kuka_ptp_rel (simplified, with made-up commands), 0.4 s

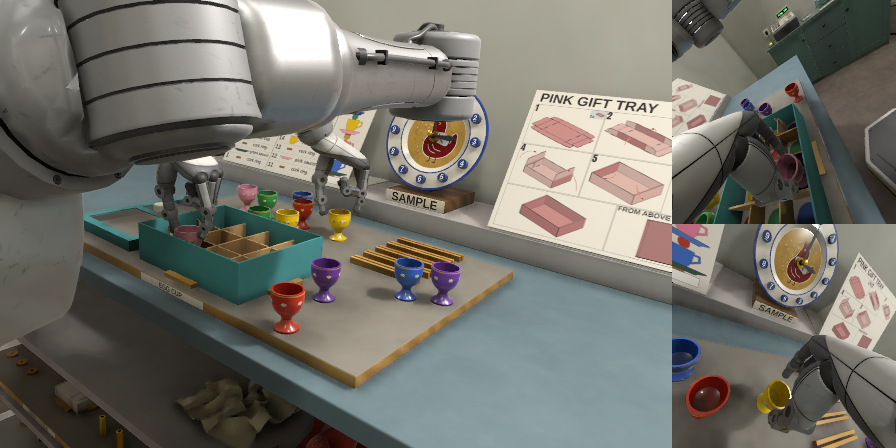R joints 85 35 -74 70 -126 94 -81, 743 -121 81, 0 0 -100, 68 -74 0, 33, tips 13 17 134, 16 84 135, 7 47 80, -11 43 71. L joints 66 53 -64 132 83 -57 -1, 471 24 86, 0 0 -100, 3 100 0, 22, tips 14 -24 134, 17 -76 135, 7 -49 67, -11 -46 60. Torso joints 629. Camera -190 -458 349, 90 33 -29, 36 -93 7

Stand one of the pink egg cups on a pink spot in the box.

R: PTP_REL {A1 -0.39, A2 -0.18, A3 -0.26, A4 -0.14, A5 -0.24, A6 -0.43, A7 0.23}
R: GRIP(28.6)
R: SET_thumb({thumb_x 0.6, thumb_y 2.7, thumb_z 0.0})
R: SET_index({index_x 0.0, index_y -2.5, index_z 0.3})
R: SET_middle({middle_x 0.3, middle_y 0.0, middle_z 0.4})
L: PTP_REL {A1 -0.77, A2 -0.29, A3 -0.56, A4 -0.18, A5 -1.08, A6 0.31, A7 -0.18}
L: GRIP(24.0)
L: SET_thumb({thumb_x -1.1, thumb_y 14.6, thumb_z 2.1})
L: SET_index({index_x -1.5, index_y -13.8, index_z 2.7})
